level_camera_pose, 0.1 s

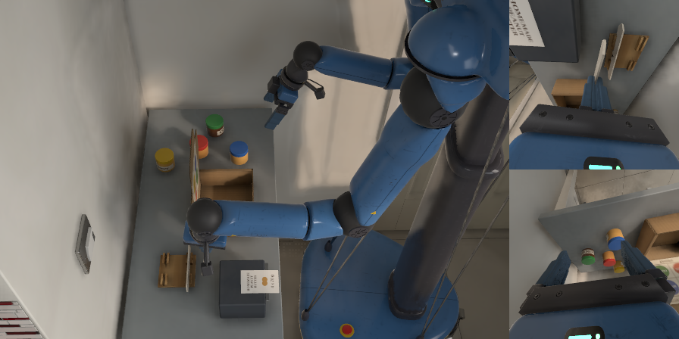R 44 1236 1159, -41 91 0, 1 0 -100, 94. L -114 1251 733, -5 96 26, -99 -8 10, 2. Base. Camera 1370, 0 79 61, 100 0 0
R511809540459591500501500400094 L471813433495596526401492510002 B500500500

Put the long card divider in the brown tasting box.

L478810446496597524400494507000
